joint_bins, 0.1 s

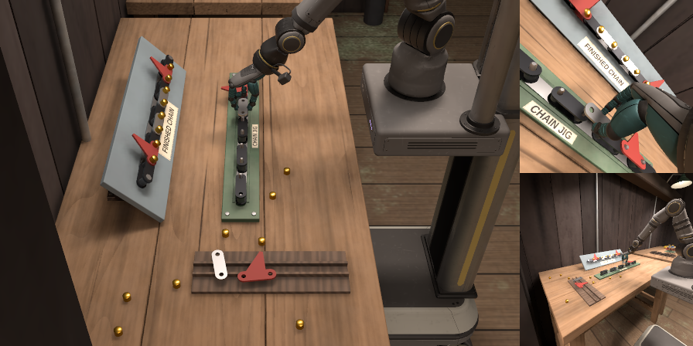R joints -38 19 -29 127 8 0 7, 481 69 65, 1 0 -100, 100 -3 1, 9, tips 13 24 105, 13 54 106, 6 37 53. Torso joints 580. Base. Camera 448 1321 984, 0 -74 -67, -100 0 0

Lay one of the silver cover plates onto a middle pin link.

122 130 123 127 129 129 129 0 128 128 128 128 128 128 128 128 128 128 128 128 128
